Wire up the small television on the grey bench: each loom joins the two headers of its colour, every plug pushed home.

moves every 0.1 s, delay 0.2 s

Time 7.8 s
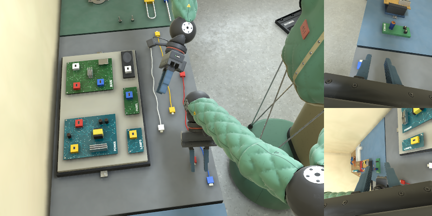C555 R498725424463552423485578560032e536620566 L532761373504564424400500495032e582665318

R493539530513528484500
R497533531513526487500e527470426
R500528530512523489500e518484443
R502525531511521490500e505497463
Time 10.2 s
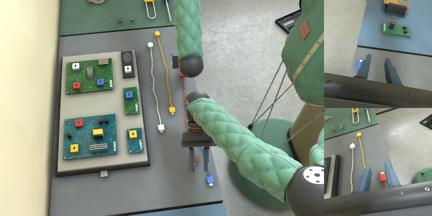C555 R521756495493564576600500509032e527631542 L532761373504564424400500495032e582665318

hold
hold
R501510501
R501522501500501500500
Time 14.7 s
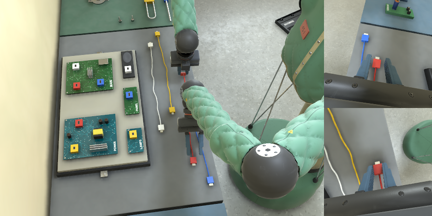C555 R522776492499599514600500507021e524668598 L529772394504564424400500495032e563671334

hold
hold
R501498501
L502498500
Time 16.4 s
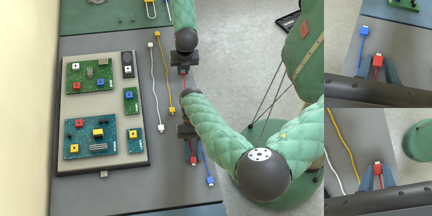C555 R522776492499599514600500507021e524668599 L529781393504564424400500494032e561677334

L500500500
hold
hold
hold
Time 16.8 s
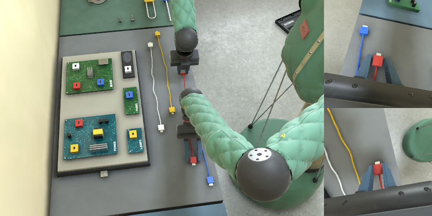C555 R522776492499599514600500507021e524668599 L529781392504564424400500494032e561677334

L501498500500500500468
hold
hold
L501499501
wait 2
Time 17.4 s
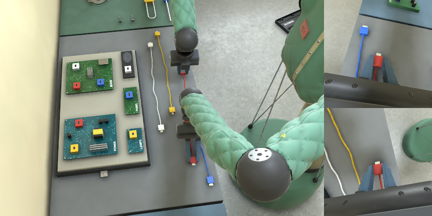C555 R522776492499599514600500507021e524668599 L529781392504564424400500494021e561677334

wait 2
R496494498497505502500 L496492507503496504500
R489489495495510504500 L490484514507492509500
R482483493493514506500 L484475520511488513500e505494496
R477480491491517508500 L479472523514485515500e505494497
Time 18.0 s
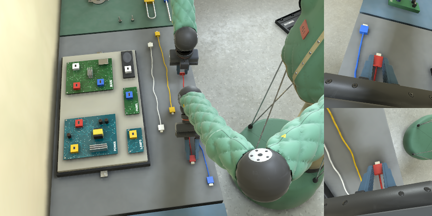C555 R519774491497599511600503500021e525668600 L527778395504568427401493488021e562676333

R470479490490519509500 L473473524515483517500
R463481490489521509500e503501506 L469477523515483518500
R458483489489521509500e501502503 L466481520515483518500
R455485489489521509500e499504501 L462484518516483519500
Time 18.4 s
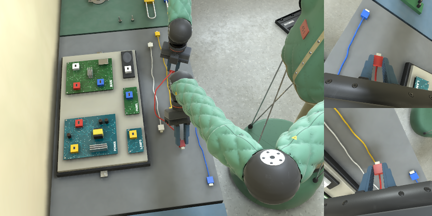C555 R506766487487599499595512471021e527667605 L515767405501582443411475462021e565674331

R455487490490520509500e496507497 L461487516515483518500
R453486490490520510500e495508496 L460488516515483518500
R451486490489521510500e493510491 L458489516515483519500
R450488491489521509500e492510489 L457490515515483519500
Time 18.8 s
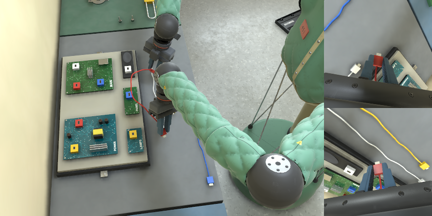C555 R486761481472595489579517441021e527668605 L497761412490592462434465434021e566676329

R449489491489520509500e490510485 L456489514515484519500
R447489491490520509500e488512482 L455490513516484519500
R446489491490520509500e487513480 L453491513516483519500
R446491491490519509500e486514477 L451491512515483518500
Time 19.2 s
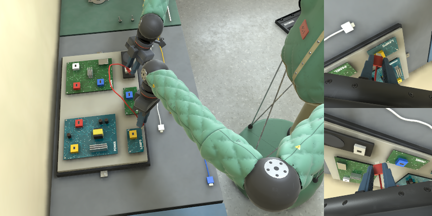C555 R463756477456589486554513417021e524670600 L477757418471593478464468412021e565680329

R445493491491518509500e485516474 L446492513515483518500
R445495492492516508500e484518471 L442493512515484519500
R448499492494513506500e485518471 L440497509513486517500
R450502493495510505500e485518469 L439499507511487515500
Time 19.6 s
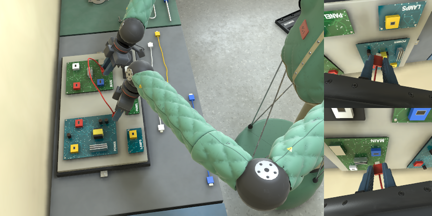C555 R438754473443581488529506404021e519675592 L454754423451586488495484401021e561686333

R456506494496508505500e486518469 L443504505509489512500
R464509495497506504500 L451509504506493509500
R478514497498504502500 L469516502503496506500
R492517499 L486519501502498504500
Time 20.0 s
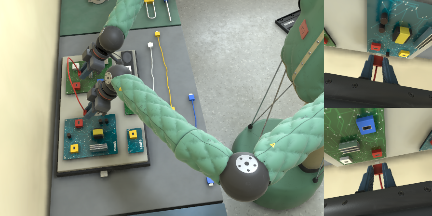C555 R419756469437577490516500401021e515680581 L429756424439578491513498401021e553693342

R500510500500500501500 L496512501
L500504501e494506509
R502499500
hold
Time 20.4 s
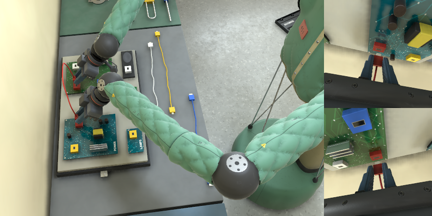C555 R416761469436576491514500401021e514684580 L424762424436576491515500401021e551697343

hold
hold
R501498499
hold
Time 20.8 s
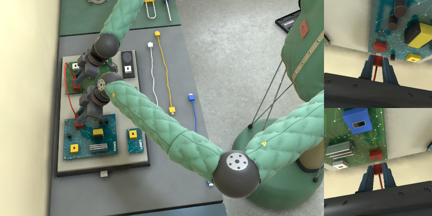C555 R416762469436576491514500401021e514684580 L424762424436576491514500401021e551697344

hold
hold
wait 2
R501504501 L501503500
R501508501 L501508501
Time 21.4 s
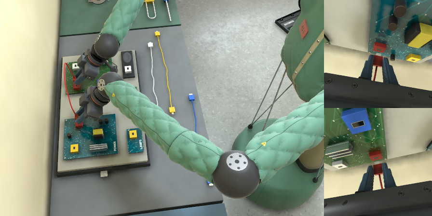C555 R416762469436576491514500401021e514684579 L424762424436576491514500401021e551697344

R501509501 L501510501
R501509500 L501509501
R501509500 L501509500
R501512500e496511489 L501513500
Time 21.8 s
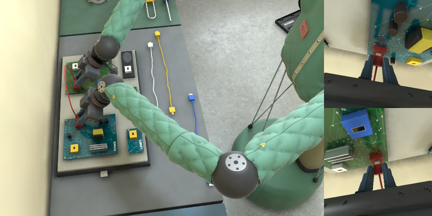C555 R416765469436576491514500401021e513686579 L424765425436576491514500401021e551699344

R501516500 L501516500e493510510
R501515500 L501518500
L501515500
R501513500 L501514500
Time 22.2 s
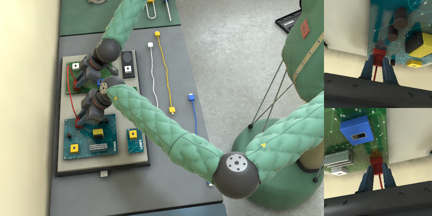C555 R416767469435575490514500401021e513687578 L424767425434575491514500401021e551700344

R501506500 L501507500
R501500500 L501501500
R501498500 L501499500
hold
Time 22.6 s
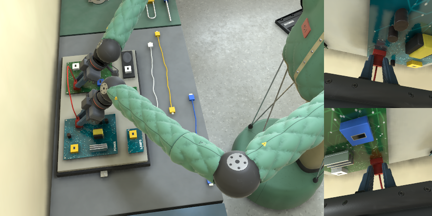C555 R416767469435575491514500401021e513687578 L424767425435575491514500401021e551701344

hold
hold
hold
hold
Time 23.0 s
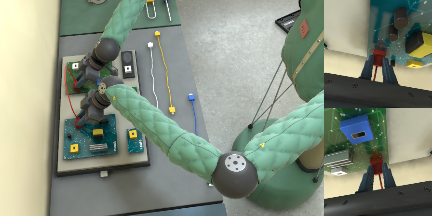C555 R416767469436577491514500401021e513686579 L424767425436576491514500401021e551700344

hold
R501497500
L501498500
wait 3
L501497500
hold
hold
R502498500
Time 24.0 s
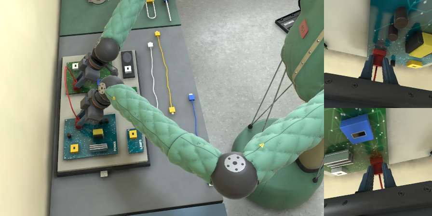C555 R416767469437577491514500401021e513686579 L424767425436577491514500401021e551700344

hold
R502498500500500500500
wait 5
R502498500500500501511 L501497500499500500511
hold
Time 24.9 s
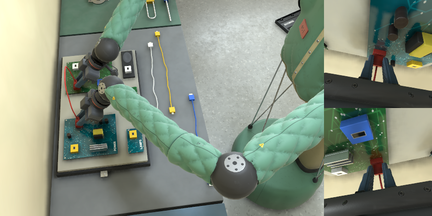C555 R416767469437577491514500401021e513686579 L424767425436577491514500401021e551700344

hold
R501499501
hold
hold
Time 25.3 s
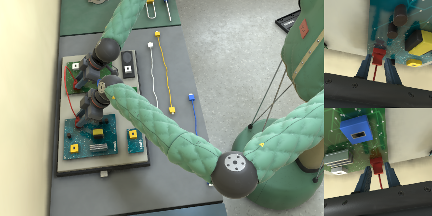C555 R416766469436576491514500401032e513686579 L424766424437577490514500401032e551699344

R503497501 L503497500
R510488501 L511488501
R520480502501499499500 L521481499
R533481503504496496500e503488505 L531482490497503497500
